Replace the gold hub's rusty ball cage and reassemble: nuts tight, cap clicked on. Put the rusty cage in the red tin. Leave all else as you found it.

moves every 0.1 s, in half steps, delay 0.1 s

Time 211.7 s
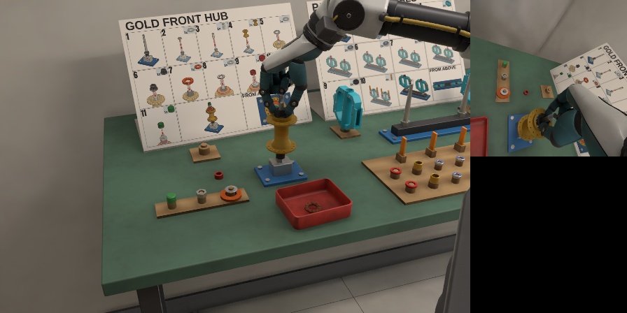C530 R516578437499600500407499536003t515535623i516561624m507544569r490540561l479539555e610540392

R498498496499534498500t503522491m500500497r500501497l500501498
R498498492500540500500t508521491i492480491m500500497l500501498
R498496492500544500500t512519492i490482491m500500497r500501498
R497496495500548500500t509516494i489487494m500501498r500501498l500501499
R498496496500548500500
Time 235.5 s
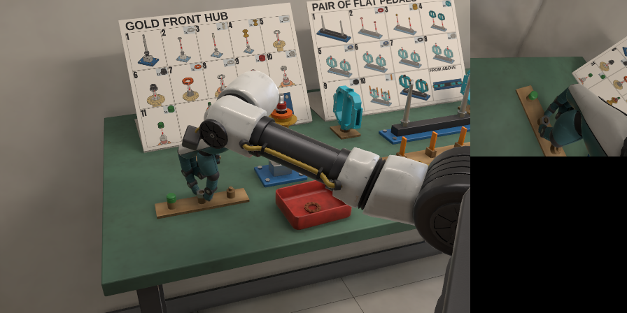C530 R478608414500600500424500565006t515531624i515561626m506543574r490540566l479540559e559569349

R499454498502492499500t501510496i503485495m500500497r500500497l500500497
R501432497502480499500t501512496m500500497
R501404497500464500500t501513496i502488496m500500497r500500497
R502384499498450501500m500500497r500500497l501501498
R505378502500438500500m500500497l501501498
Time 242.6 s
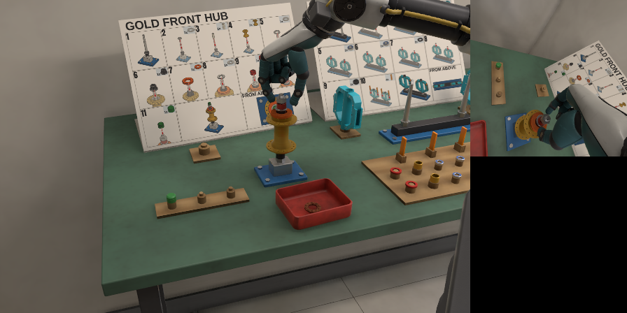C530 R517573437501600501406501535016t515526624i515568625m507544571r490539564l478539557e609540393

R498496501498420501500m499500502
R498496501498418501500r500501501l500500502
R497496499498414501500m500500502r500501501
R497496499498408501500l500500501
R496496497500404500500
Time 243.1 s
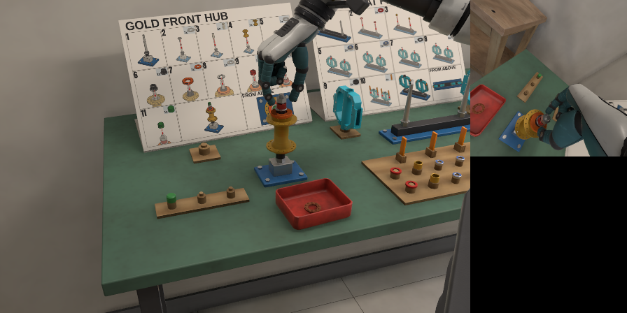C530 R516573438501600500405501468016t515526624i515568625m506544574r490540566l478539559e599537398

R497496495500416500500
R499494494500438500500
R503494496500464500500
R503496496
hold
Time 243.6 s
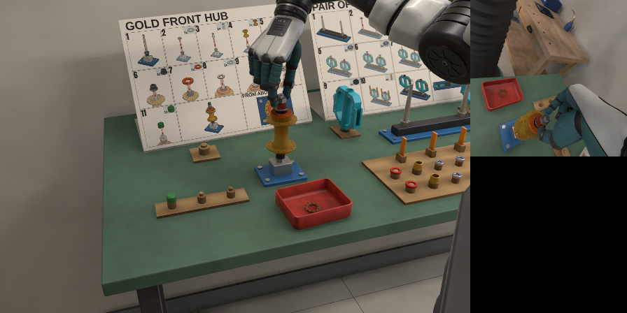C530 R516573437499600500445499416015t515526624i515568625m506544574r490540566l478539559e575538398

hold
hold
hold
Rt500505500i500495500
R501496497
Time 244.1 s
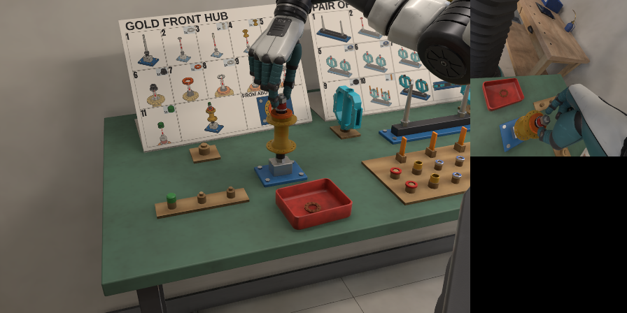C530 R516573437499600500445500416015t515526624i515568625m506544574r490540566l478539559e574538398

Rt500505500i500495500
Rt500505500i501495500
Rt500504500i501495500
R501496497500502500500t500502499i500497499
R501496497500510500500t501507497i501492497m500500498r500500498l500500499
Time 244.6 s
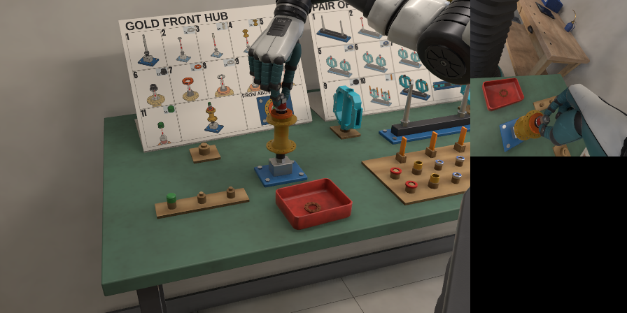C530 R516573437499600500445500417006t515532625i516562626m506544575r490540566l478539559e574538398

R504496498500524500500t501514495i502486495m500500497r500500497l501500497
R504496498502548499500t501516495i502484494
R504496498502572499500m500500497r500500497l501501497
R504496498500586500500i503484494m500500497r500500497
R504496498500588500500m500500497l501500498
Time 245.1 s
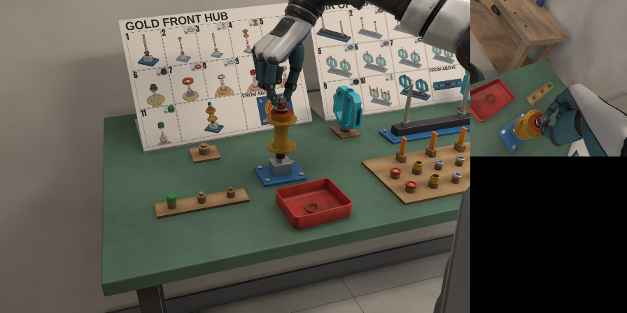C530 R516573438501600501420501440003t515534624i515561625m506544572r490540563l479539556e588539399

R502496499501588502500m500500497r500500497l500500498
R501496497501586502500
R500496496501584502500i502483494m500500497r500501497l500500498
R500496496501584502500
R500496496501586502500t502514495m500500497r500501498l500501498
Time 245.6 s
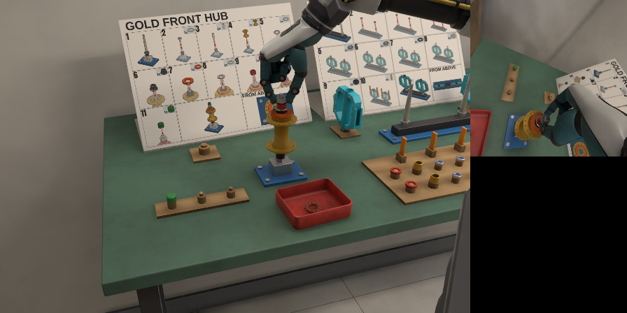C530 R516573437500600500403500524003t515534624i516561625m506544567r490541558l479540553e609535397

R499496498500588500500
R499496498500596500500m500500497r500501499
R499496498502606499500
R499496498501606497500
R498496496501608497500t501516495i503486495m500501500r499501499l500501499
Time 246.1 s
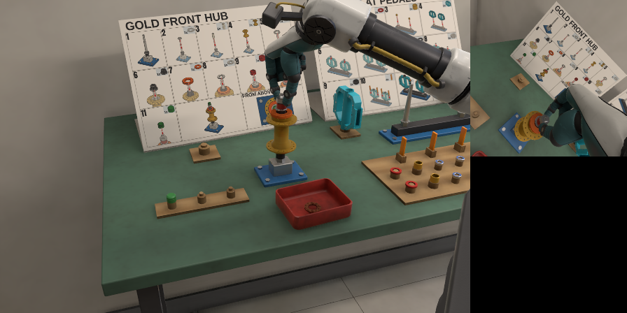C530 R516573438499600500448500586004t516533624i516560625m506544563r490542557l478541552e595556382

R498496496501608497500
R498496496499610498500
R498496496499590498500
R499496498501566497500
R499496498501536497500
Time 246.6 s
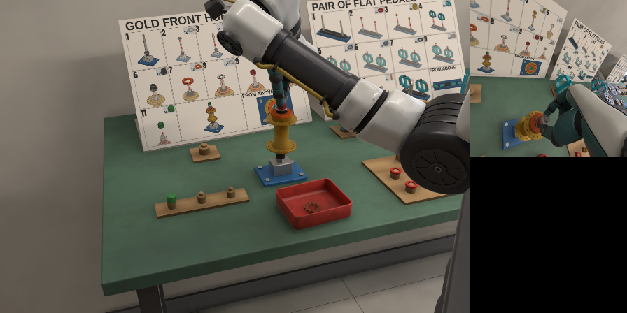C530 R516573437499600500546500589005t514533624i517560625m506545563r490542556l478542551e561562369

R499496498499512498500t505517495i501486495r500501500
hold
hold
R499496498500498500500t502509498i501493498
R499496498500488500500t499500500i501500500r500499500
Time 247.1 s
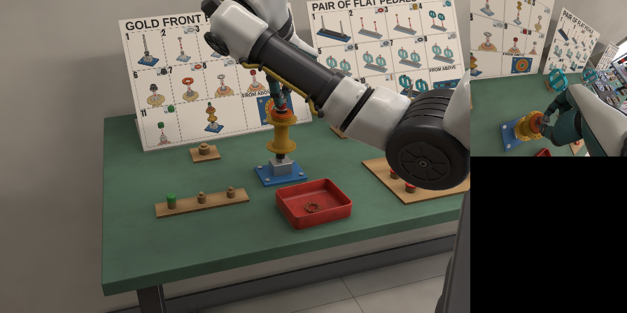C530 R516573437500600500555500583005t514533624i516560625m506545563r490543556l478542551e557560369

R500496500500450500500t499498500i501502500
R500496500500410500500t499496500i500504500
R502498499500392500500t500494500i499506500m500499503r500499502l500499501
R504496498500388500500t501495499m500498506l501498505
R501496497500390500500t502496499i499503500m500498507r500499506l500499504
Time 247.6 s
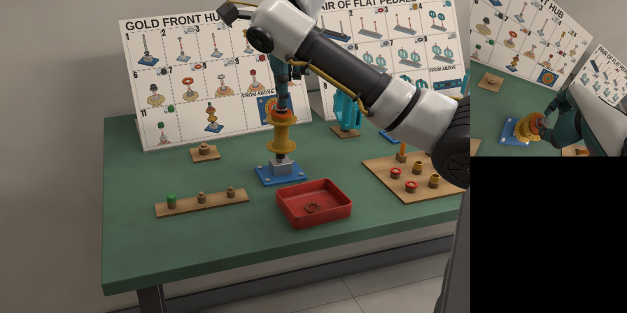C530 R516573438501600500492500600013t513527625i516565625m506545565r490542557l478541551e572563371

R499496494501390502500t501499500m500499507r500499504l501498504
R496496493499392503500i499501500m500500505l501499504
R496496493498394501500m500500502r500500502l501499504
R497496495498404501500t500501500m500501502r500500502
R497496499496414502500r500500502
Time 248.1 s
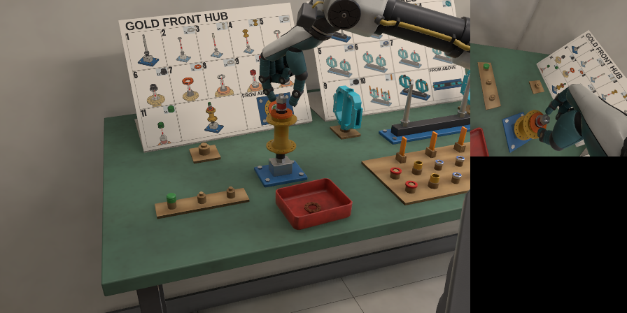C530 R516573437501600501417501556016t515525624i515568625m507543573r490541562l479539558e607544391

R497496499498418501500r500500502l500500501
R497496499499418503500r500500502
R500496500498418501500
R499496498498416501500r500500501
R496498497500406500500
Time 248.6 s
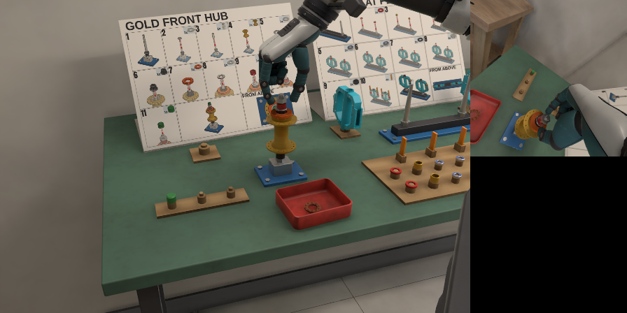C530 R516573438501600500403501474016t515525624i515568625m507544574r490541565l478539560e603536398

R496498497500404500500
R497496495500418500500
R499494494499440498500
R503496496499468498500
R503496496
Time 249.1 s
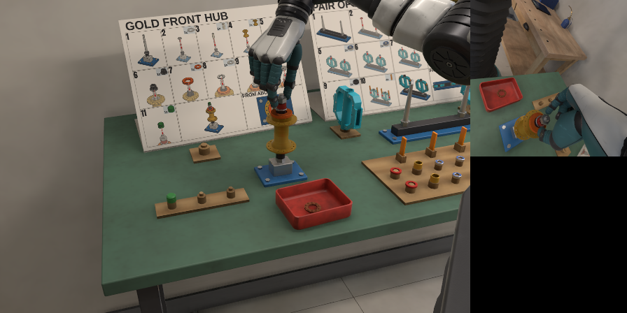C530 R515573437499600500443499418016t515525624i515568625m507544574r490541566l478539560e576538398

R504496498502498499500
hold
hold
Rt500505500i500495500
R500496496
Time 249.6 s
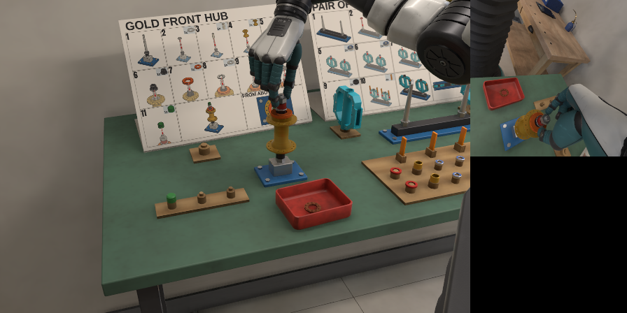C530 R516573438500600500445500416015t515526624i515568625m507544574r490541566l478539560e574538398

Ri500495500
Rt500504500i500495500
Rt500504500i501495500
R503496496500502500500t500504500i500499500
R503496496500512500500t500502499i501495498
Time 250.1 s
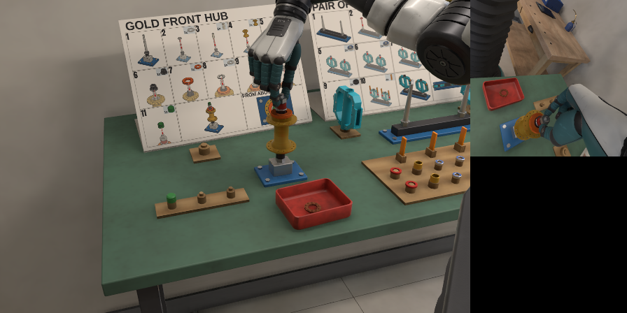C530 R516573437500600500445500417006t515532624i515562626m507544574r490541566l478539560e574538398

R501498497500524500500t501508497i502489496m500500498r500500498l500501498
R502498499500548500500t502514495i503483494m500500497r500500497l501500497
R504496498500572500500t502516495i502483494m500500497l501501497
R504496498500584500500t502515495i502483494m500500497r500500497l501501497
R504496498501588502500m500500497r500500497
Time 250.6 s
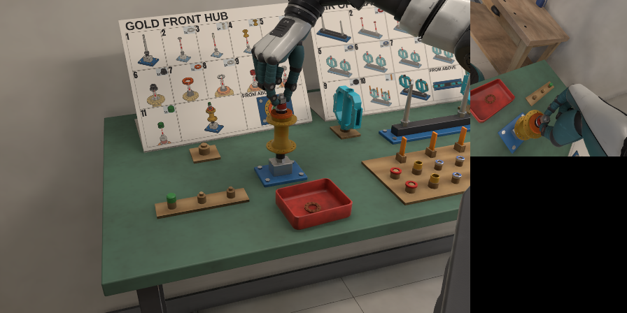C530 R516573437501600500415501447004t515534624i515561625m507544571r490541563l479540557e587539399

R504496498501588502500m500500497l500500498
R501496497500586500500m500500497r500500497l500500498
R500496496500584500500
R500496496501584502500t501513496m500500497r500501497l500501498
R500496496503586501500
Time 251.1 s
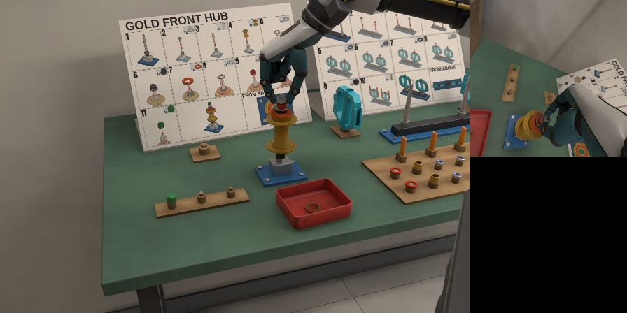C530 R516573437501600500403501524004t515534623i515561625m507544567r490541559l479540553e609535397

R498496496502588499500m500500497l500501498
R499496498500596500500m500500497r500501499
R499496498502604499500
R499496498502612499500t502515495m500501499r499501499
R498498496501614497500
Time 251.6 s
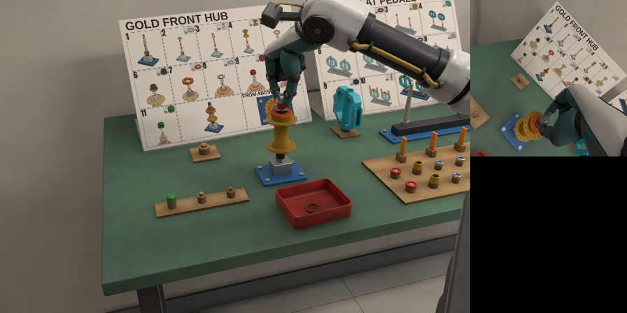C530 R516573437499600500457500590004t515533624i516560625m507544563r490542557l478541551e595556382

R498498496501614497500
R498496496501608497500
R498496496501588497500t502517494i502486495r500501500
R498496496501564497500
R499496498499536498500
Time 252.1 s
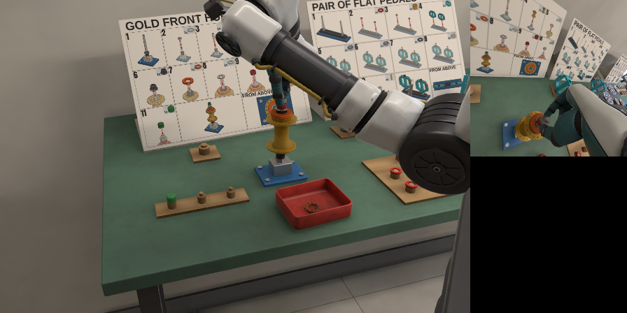C530 R516573437500600500546500589005t514533624i516559625m507545563r490543556l478541551e561562369

hold
hold
R499496498502498499500t503511497i502490497
R499496498502488499500t501503499i501497499
R499496498500450500500t500499500i500501500
